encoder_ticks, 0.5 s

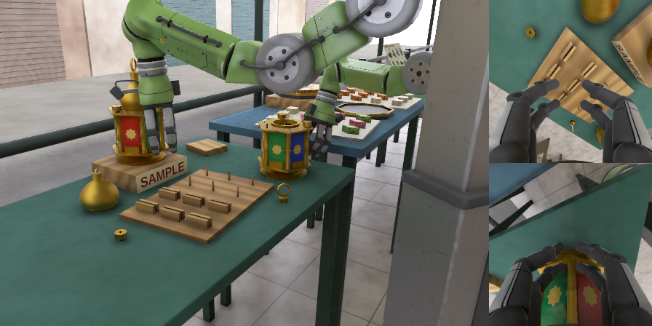R joints -9 -2 39 56 164 113 -38, 489 -43 48, -6 36 -93, -98 -18 0, 16, tips 19 -16 146, 18 16 147, -18 16 147, -18 -16 147. L joints 42 -32 76 64 124 148 -114, 343 414 165, -1 -9 -100, 97 -24 1, 33, tips 19 25 147, 18 -25 146, -18 -25 146, -18 24 146. Torso joints 803. Base. Camera -495 582 422, 87 -37 -34, -39 -92 0
1950,2021,2488,2684,3918,3332,1615,16,19,-16,146,18,16,147,-18,16,147,-18,-16,147,2525,1686,2917,2778,3455,3728,747,33,19,25,147,18,-25,146,-18,-25,146,-18,24,146,803,0,0,2048

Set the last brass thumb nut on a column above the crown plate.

1950,2022,2488,2684,3917,3332,1615,16,19,-16,146,18,16,147,-18,16,147,-18,-16,147,2725,1806,2769,2793,3504,3700,990,34,19,24,147,18,-25,146,-18,-24,146,-18,24,146,803,0,0,2048
